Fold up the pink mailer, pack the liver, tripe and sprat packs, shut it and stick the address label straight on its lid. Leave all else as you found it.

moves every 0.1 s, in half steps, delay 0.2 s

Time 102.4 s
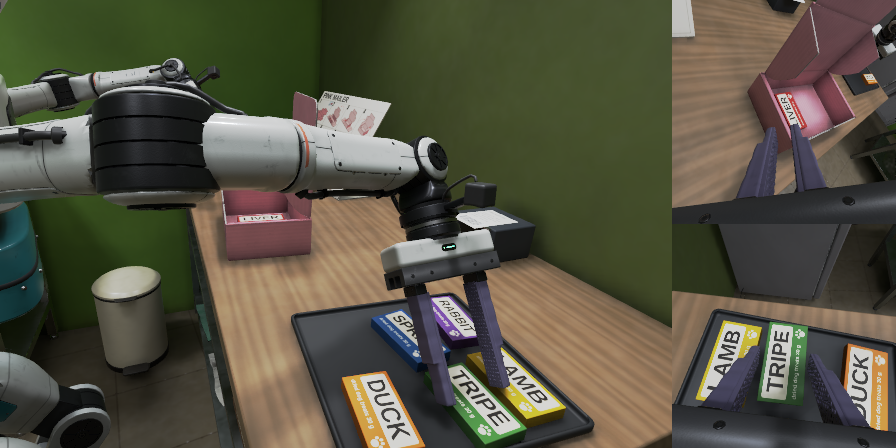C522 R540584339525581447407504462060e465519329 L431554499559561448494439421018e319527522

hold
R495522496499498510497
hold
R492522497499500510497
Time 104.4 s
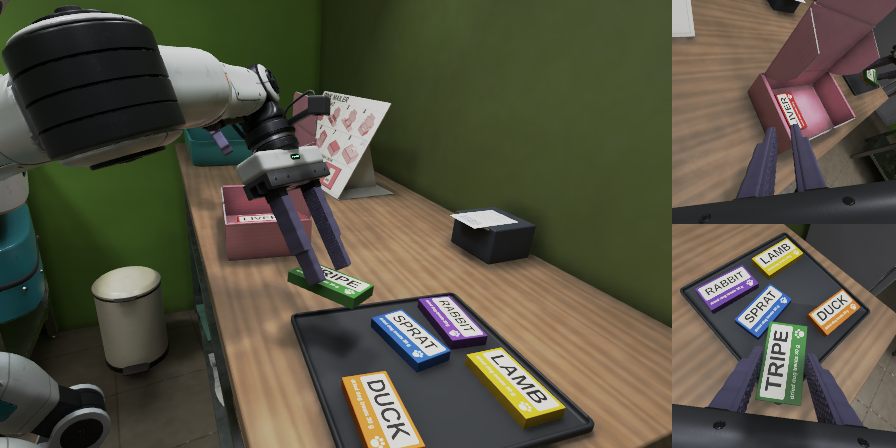C522 R496567374546583467451492413054e459508321 L432554499559561448494439421018e319527522

R403492588498460506500e501464559
R410492592501460504500e498466569
R420494600501460504500
R430496607503462503500
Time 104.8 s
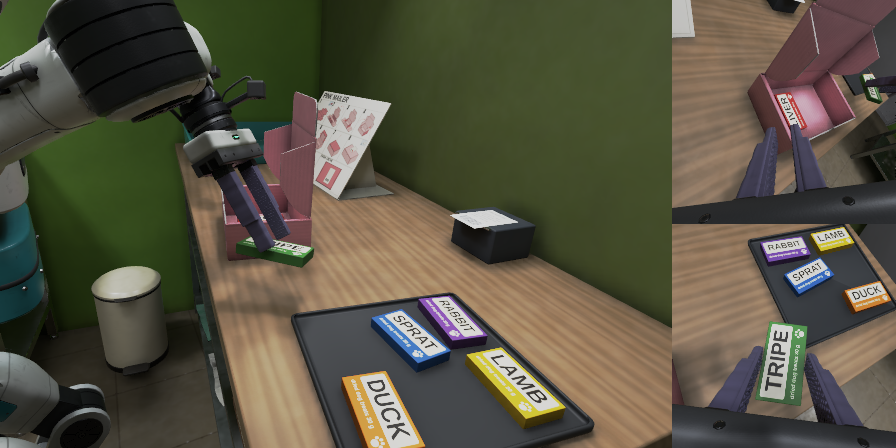C522 R475565393551583480480489403054e460501332 L432554499559561448494439421018e319527522

R446498617506464502500
R465498623508468501500
R482500627511472499500e489496576
R497502628511474498500e489502570
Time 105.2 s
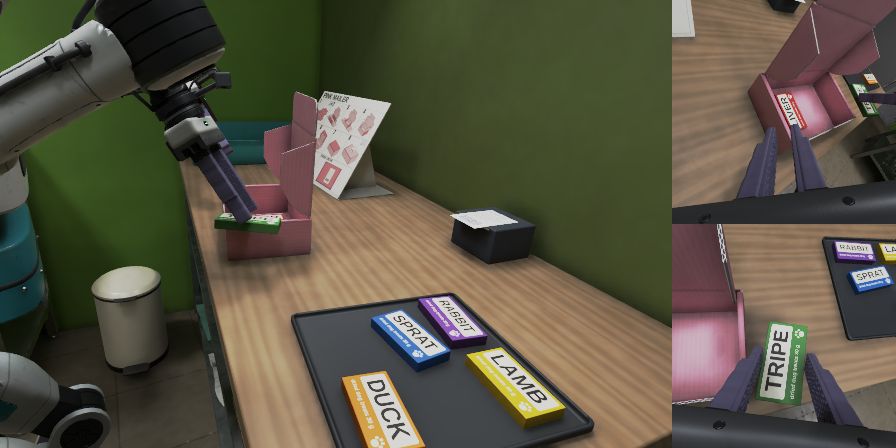C522 R462564417554584497508491401054e459496350 L432554499559561448494439421018e319527522

R506514620512478496500e490512568
R508530606512482496500
R511560567507488498500
R514580528
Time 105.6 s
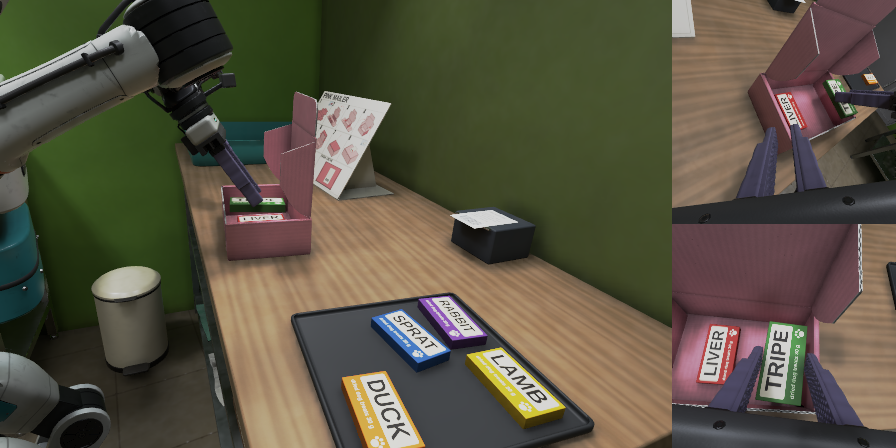C522 R461566443555583512525498403054e456497366 L432554499559562448494439421018e319527522

R510558508
hold
R497502501
hold
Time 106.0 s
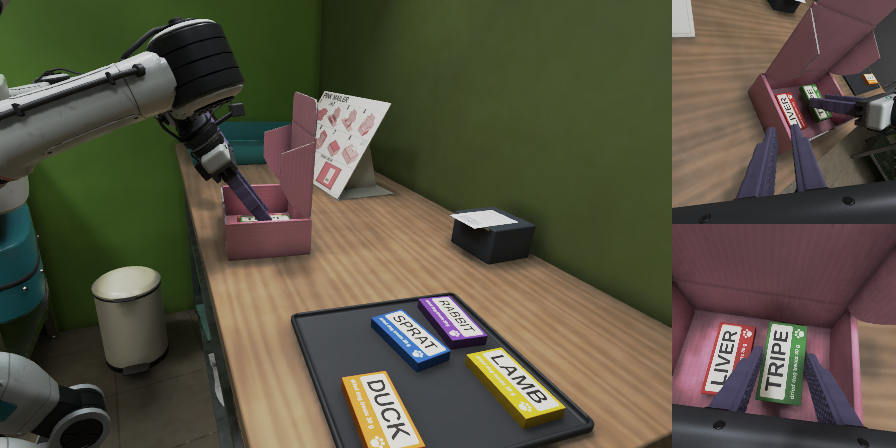C522 R463578449555582516528499404054e458504373 L432554499559561448494439421018e319527522

hold
hold
R500524500
R500548500
R500548500
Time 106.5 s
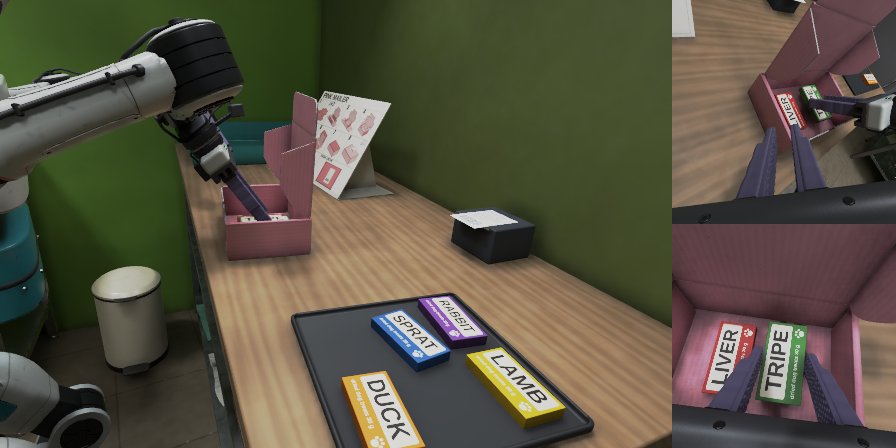C522 R463578449555582516529500404054e458504373 L432554499559561448494439421018e319527522

R500532500
R500518500
hold
hold
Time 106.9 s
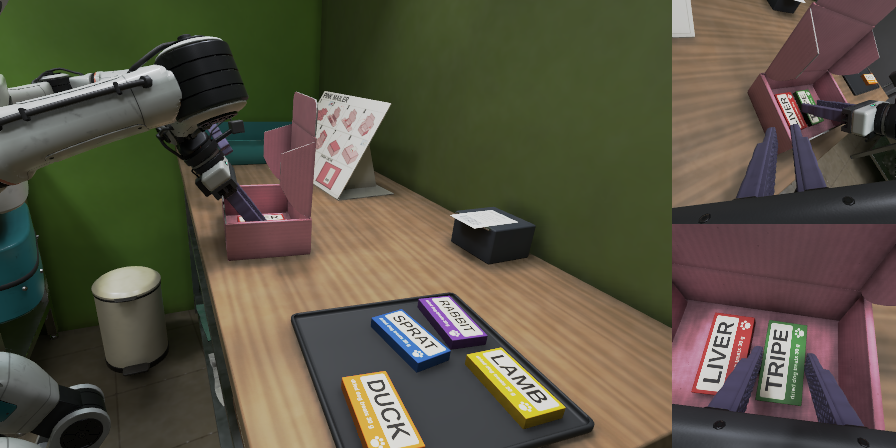C522 R463586449556581516528500404055e459508375 L432554499559561448494439421018e319527522

hold
R501510498499500502511
hold
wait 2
R500494500
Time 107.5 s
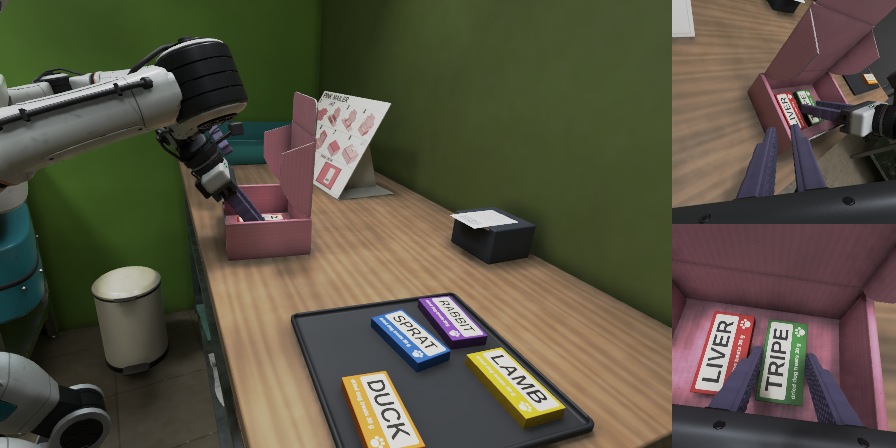C522 R463586449556582516528500404054e459509375 L432554499559561448494439421018e319527522

R496458499
R494422498e489454482
R492396491
R495392477
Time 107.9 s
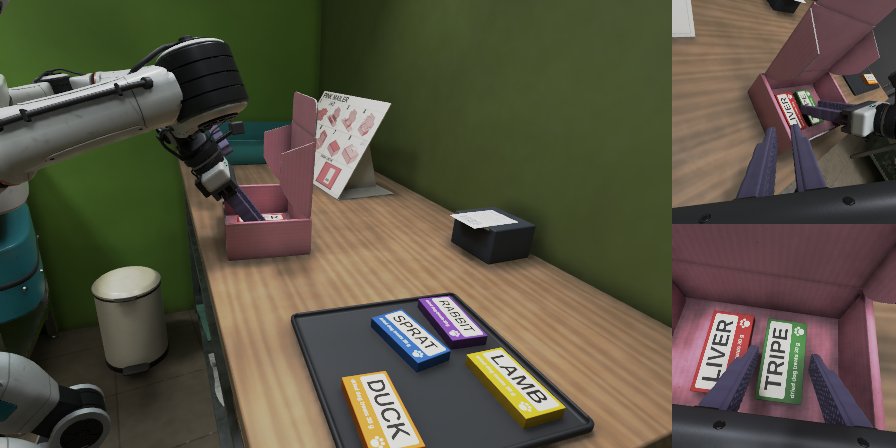C522 R463584449555582516528500404065e459508374 L432554499559561448494439421018e319527522

R510430438500502500500
R529476402500506500500
R545502386499514502500
R555510388499524504500e514512403
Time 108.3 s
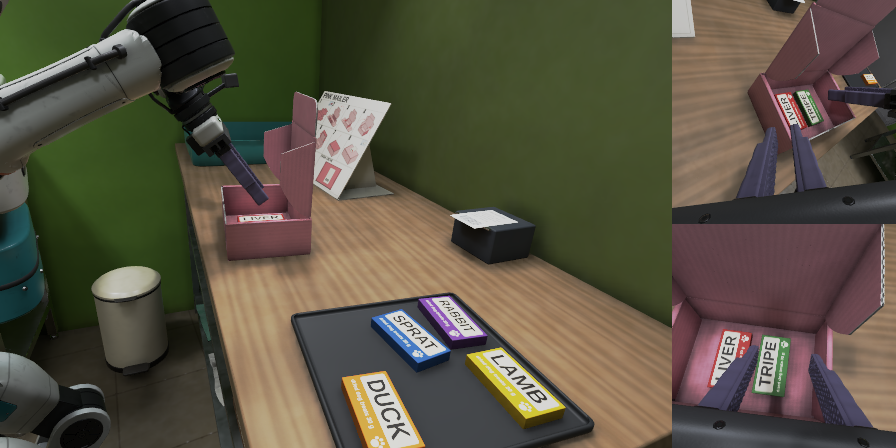C522 R463564442555582516528500404065e457498364 L432554499559561448494439421018e319527522

R567512394500534506500e508516414
R576514401502542507500e504522425
R583514405501550509500e503524440
R586512409501554509500e501524452
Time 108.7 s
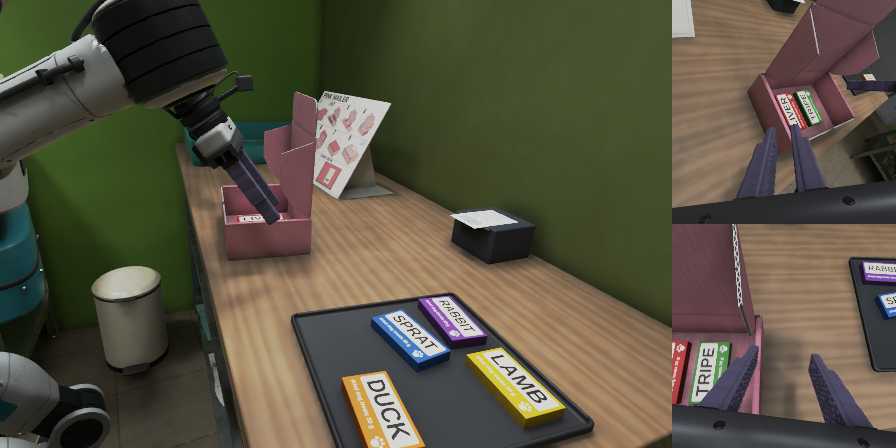C522 R474565418555583508512501401065e461500342 L432554499559561448494439421018e319527522

R589512412504556508500e500522462
R590512414504558508500e501520471
R590512414503560509500e502518482
R588512414503560509500e503516491
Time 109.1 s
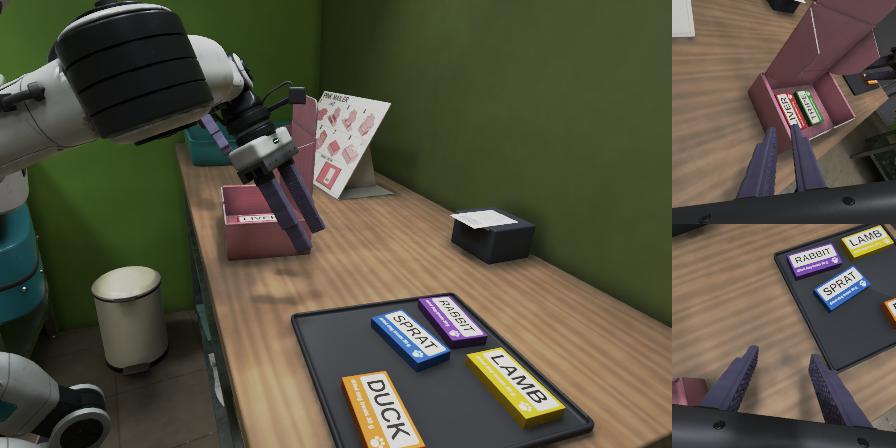C522 R493568398548587489472503404065e461506330 L432554499559561448494439421018e319527522

R588510416504560508500e504514499
R586512419504558508500
R579524429504552508500
R563534443503542505500
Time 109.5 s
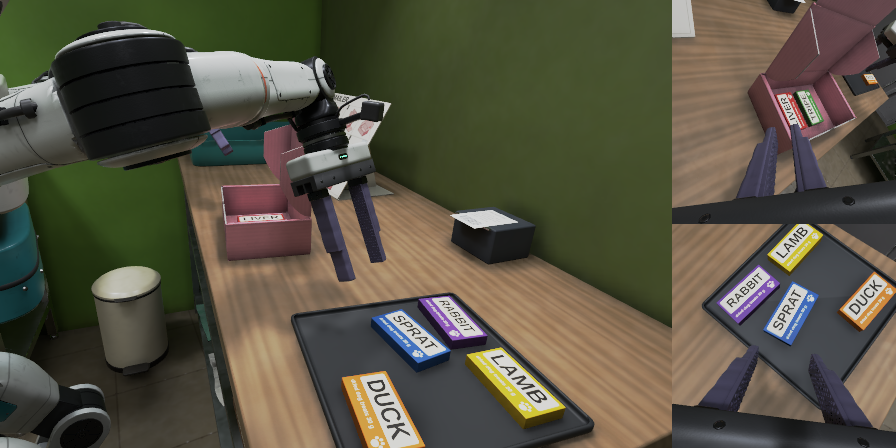C522 R513570379532591473432502427065e462510328 L432554499559561448494439421018e319527522

R536524468500524500500
R513506492
hold
hold
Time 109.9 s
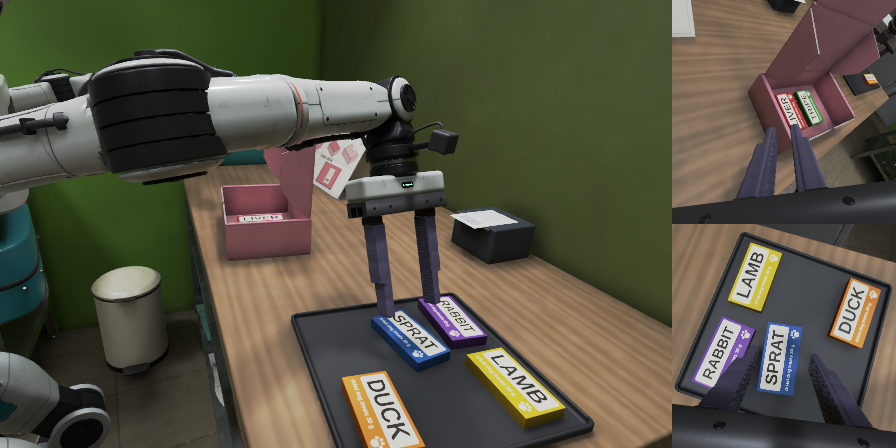C522 R526576366517593467413499451065e464513332 L432554499559561448494439421018e319527522

hold
hold
R499530502
R499558502500502500500
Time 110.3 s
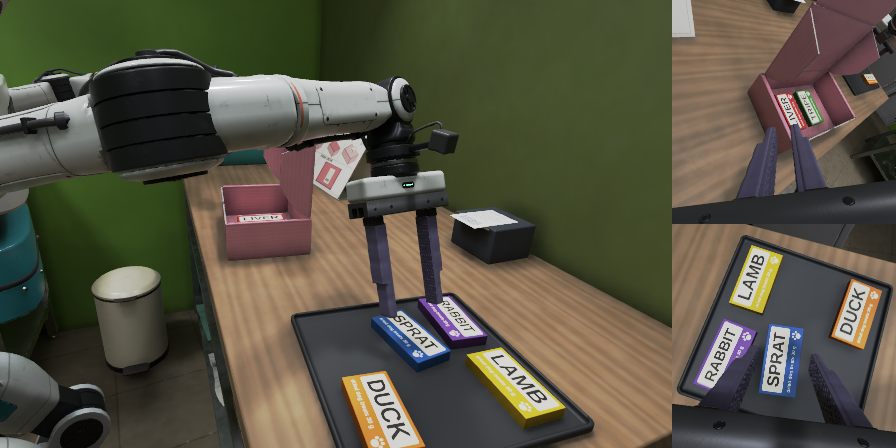C522 R526575366518593467413500451065e464513332 L432554499559561448494439421018e319527522

R500560500
R502542501
R500522500
hold
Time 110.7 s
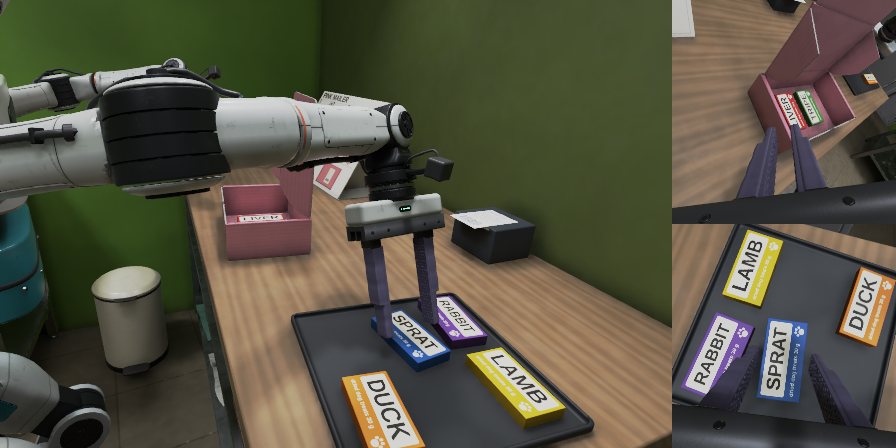C522 R526585367518593467412500452065e465517332 L432554499559561448494439421018e319527522

hold
hold
R500498500500500500497
hold
R500500500
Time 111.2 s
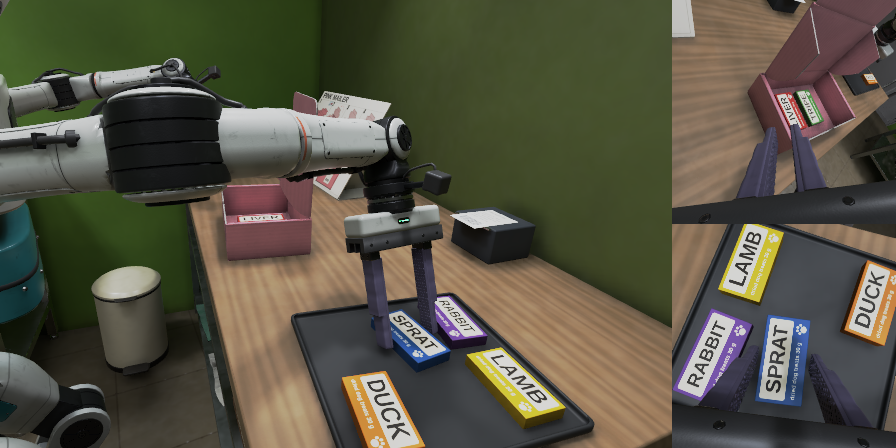C522 R526588367518593467412500452065e465518332 L432554499559561448494439421018e319527522

R500500500500500500497
hold
R500500500500500500497
hold
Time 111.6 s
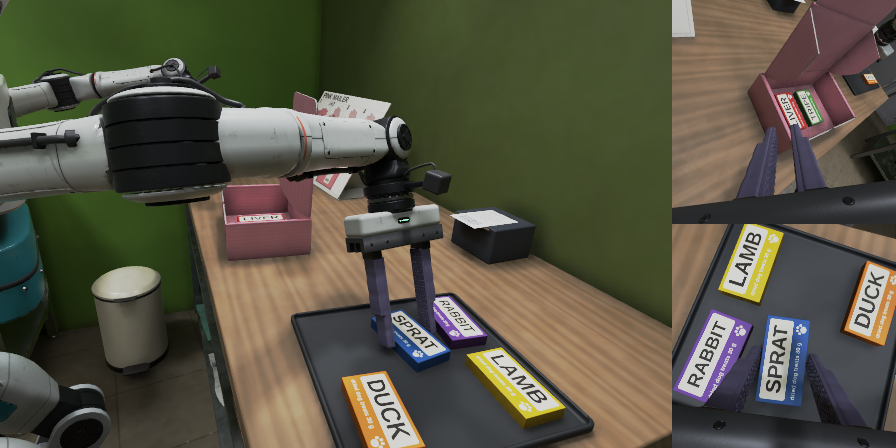C522 R526587366518593467412500452059e465518332 L432554499559561448494439421018e319527522

R500500500500500500497
hold
R500500500500500500497
hold
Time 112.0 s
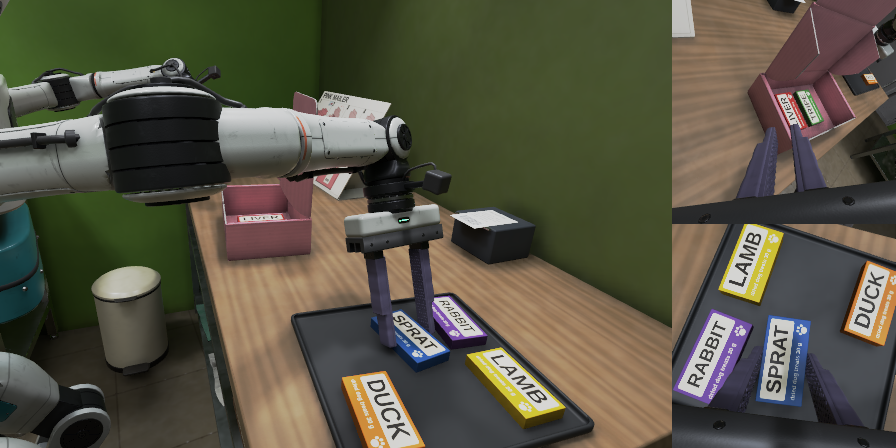C522 R526587366518593467412500452054e465518332 L432554499559561448494439421018e319527522

hold
R500486500
R500460500
R490436511502494501500
R470426526502482501500e489462490
R447438543500466500500e487468481
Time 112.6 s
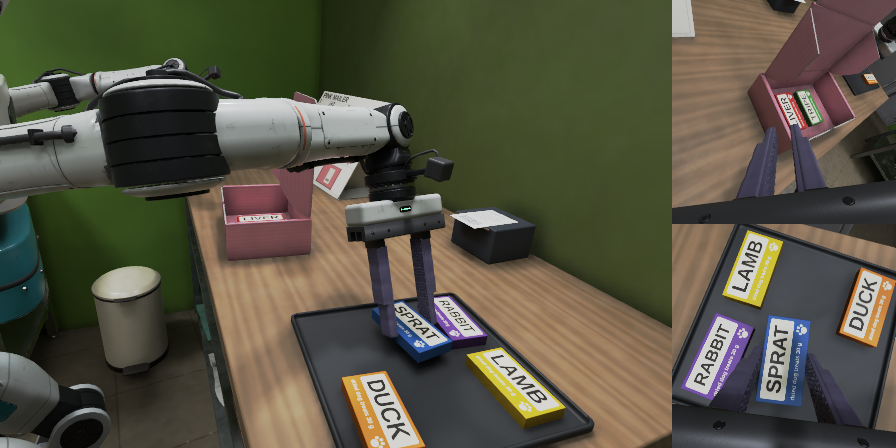C522 R526582367518593467412500452054e465517332 L432554499559561448494439421018e319527522

R422464562500454500500e489480477
R409484575500446500500e491486482
R404488579499442502500e494490492
R402488579501442503500e496488501
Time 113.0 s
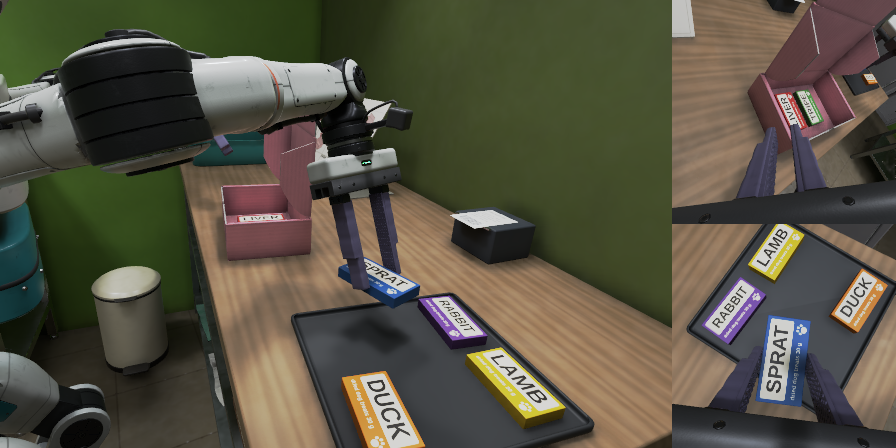C522 R512571378527593474430501429054e462510328 L432554499559561448494439421018e319527522

R401488581501442503500e497484509
R400490583501442503500e500484519
R402490583501442503500e499480527
R406490584501444503500
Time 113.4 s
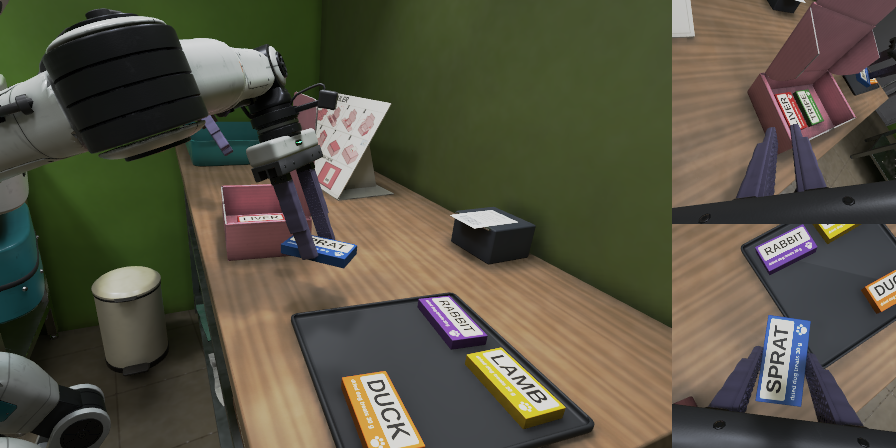C522 R491568395536593488467501405054e461507327 L432554499559561448494439421018e319527522

R407490587501448503500
R416492594501452503500
R425492603502458501500
R441494611500468500500e493480595
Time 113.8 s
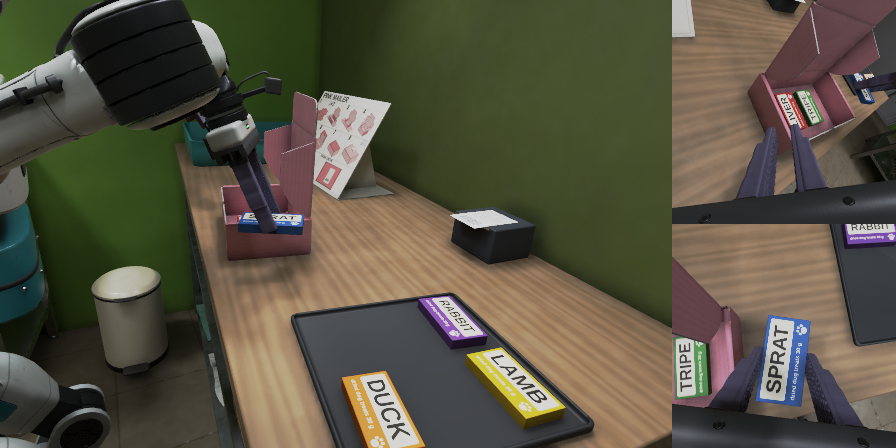C522 R470565414537593504508501400054e461503336 L432554499559561448494439421018e319527522

R462496618500480500500e485484607
R480500622500490500500e479492613
R489502625501498498500
R501522604
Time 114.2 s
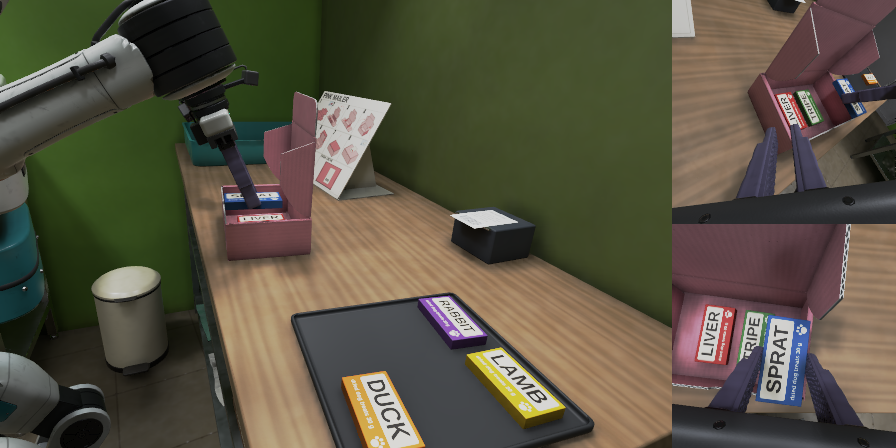C522 R459564439535593511529500404054e460499357 L432554499559562448494439421018e319527522

R512558565
R516564529
R510534508
hold
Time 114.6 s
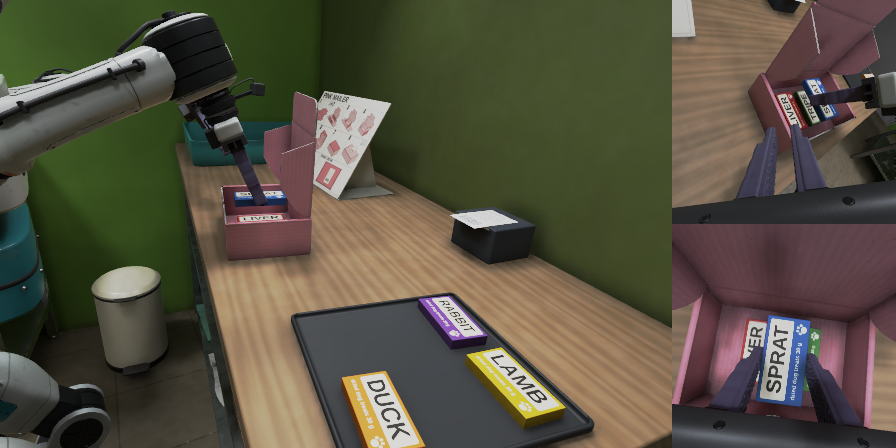C522 R459572458536593510529499404054e455502378 L432554499559561448494439421018e319527522

R503500499
hold
hold
R500524500
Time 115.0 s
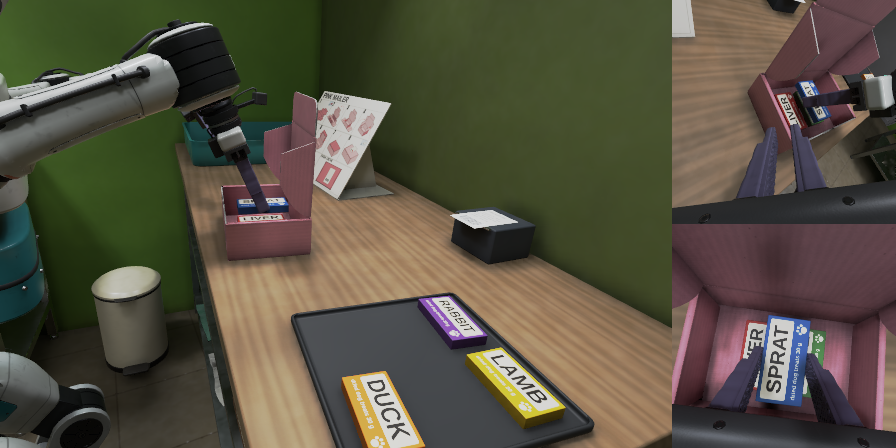C522 R460575458536593511529500404054e456505378 L432554499559561448494439421018e319527522

R500548500
R500548500
R500530500
R500514500
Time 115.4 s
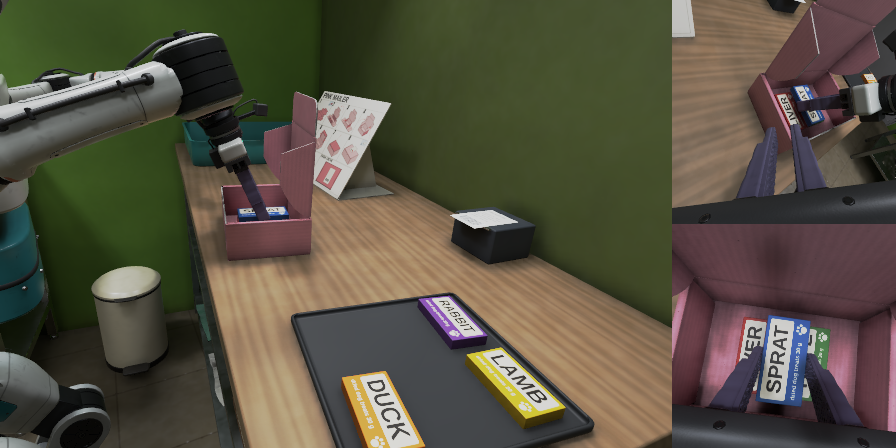C522 R460581458536593511529500404054e456507379 L432554499559561448494439421018e319527522

hold
R500500500
hold
R500500500500500500511 L502500501499498502540
L505502497496486513540
R500494500 L510506495492474523540
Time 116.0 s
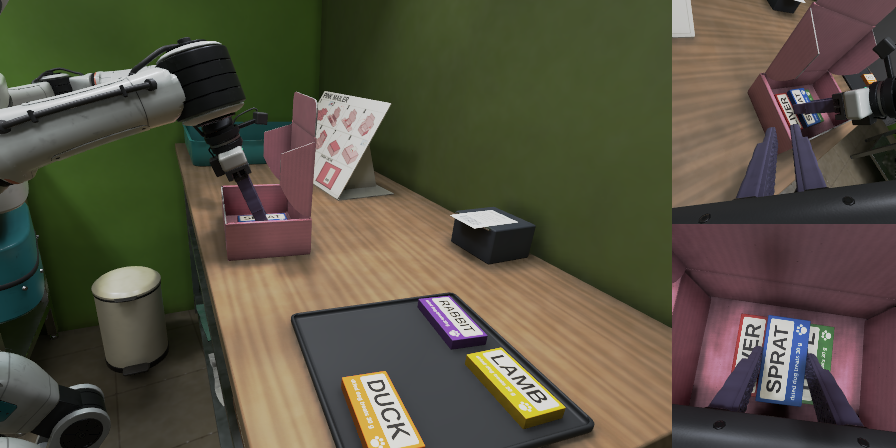C522 R460584458536593511529500404054e457509379 L432554499559561448494439421018e319527522

R496464499 L511506491489468528540
R494426498498500499500 L511506491488466530524
R494402498496496494500 L509506492490466528500
R495394496491490489500 L509506492490468528500
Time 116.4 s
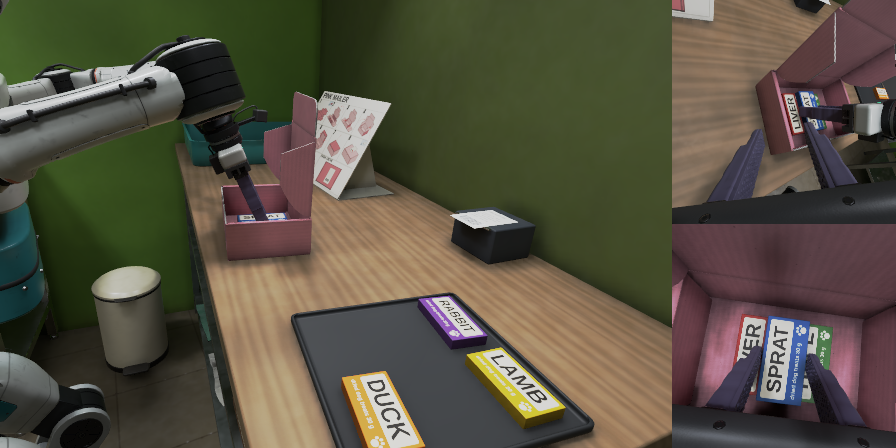C522 R460581458536593511529500404065e457507379 L434555498558567454516435426058e321524521

R503404497480482477500 L509506492489468528500
R515418499471474467500 L509506492488466530500e527466490
R521426501467472461500 L509506492488466530500
R521430501467470461500 L509506492490468528500
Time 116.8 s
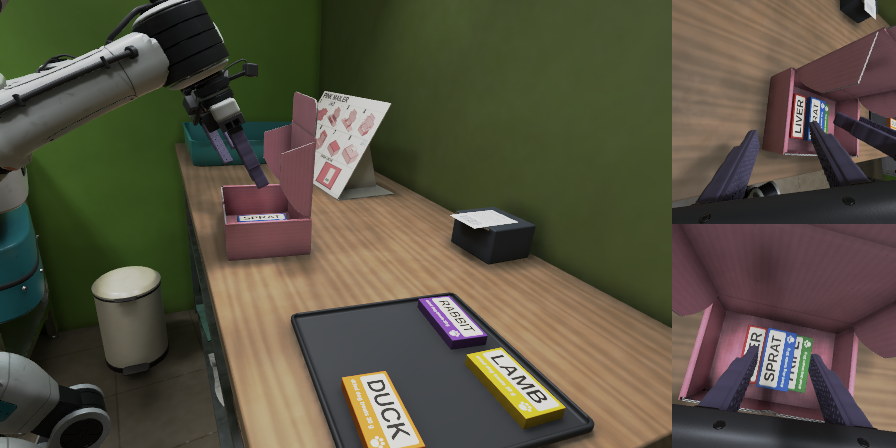C522 R459561457542591508534493406065e451497380 L435556496553575461544436437065e326518520

R521432501469470462500e454460518 L509506492490468528500
R520432503469470460500 L508504490490466528500
R520430504469470460500 L508506490489466528500
R520430504469470462500 L508506490489468528500
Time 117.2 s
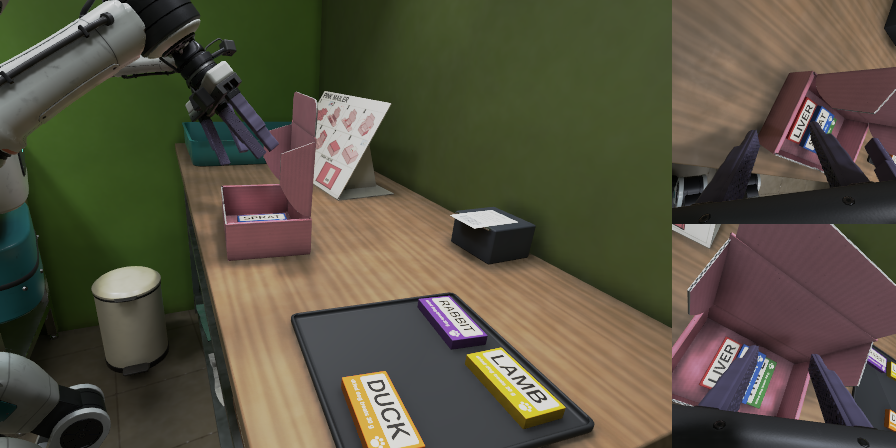C522 R464543457567574499547456424065e440488386 L438558495543584467574446459065e334511517

R519430506469470462500 L508506490490468530500
R517430506469470462500 L508504490490466530500
R516430508469470462500 L508504490489466528500
R516430510469470462500 L508506488489468528500
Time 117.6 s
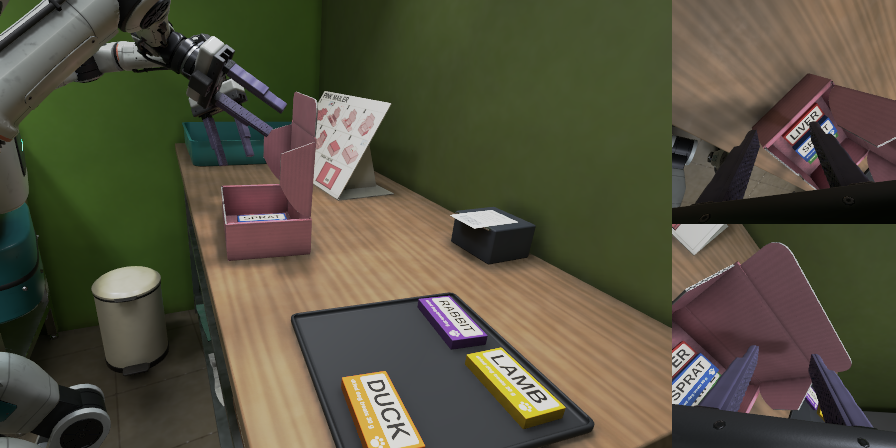C522 R468528459586551502545426449065e433482387 L439559492532590470591463485065e343507513

R514430509469470462500 L510508489490468528500
R516430510469470462500 L513510487491468527500
R521436511470470463500 L515512488492472525500
R530448517473474468500 L516518491492480518500
